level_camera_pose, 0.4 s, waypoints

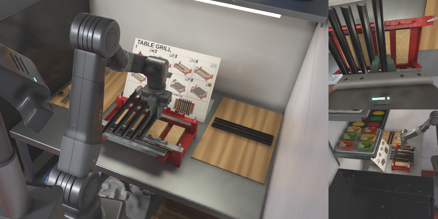R 17 841 1018, 2 100 5, 91 0 -41, 19. Base. Camera 982, 4 62 78, 100 -6 0
R504710504502600505591500459019 B500500500

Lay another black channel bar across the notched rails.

R504716505502600505591500459000
